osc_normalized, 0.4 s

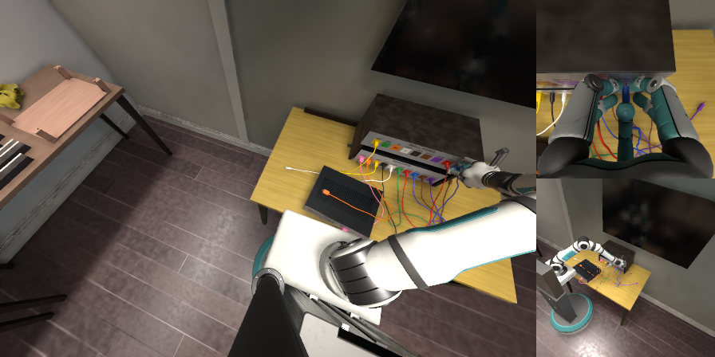R 633 -422 959, 68 -1 -74, -60 -58 -55, 24, tips 0 -20 146, 20 -5 146, 12 15 144, 12 -17 93, -20 -7 142. Base. Camera -3 207 1638, 39 16 -91, 37 -93 0

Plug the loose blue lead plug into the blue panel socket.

[-0.074, 0.000, -0.020, 0.005, -0.067, 0.012, 0.68, 0.000, 0.000, 0.000, 0.000, 0.000, 0.000, 0.000, 0.000, 0.000, 0.000, 0.000, 0.000, 0.000, 0.000, 0.000, 0.000, 0.000, 0.000]
